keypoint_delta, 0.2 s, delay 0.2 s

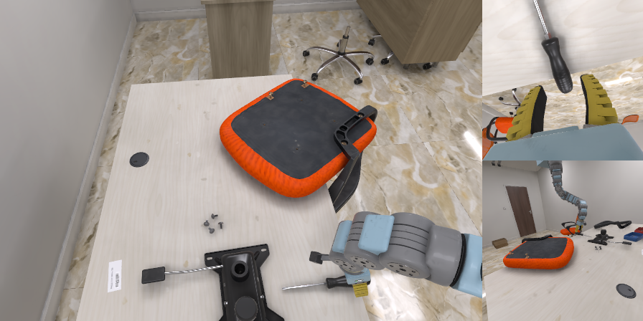R 284 799 251, 32 95 2, -8 0 100, 61. Base. Camera 854, -1 78 63, 100 2 0

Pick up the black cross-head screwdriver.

R554493503409512498409512489 B500500500
